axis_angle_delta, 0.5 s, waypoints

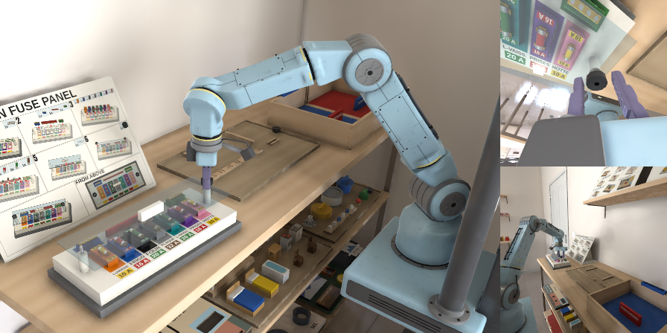R 467 389 113, -1 0 -100, 62 -78 -1, 38. Base. Camera -170 1140 677, 50 -73 -47, -80 -59 5

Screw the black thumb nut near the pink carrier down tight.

position: -0.6 -1.7 0.0; rotation: 0.00 0.00 1.00 60.7
base: 0.0 0.0 0.0
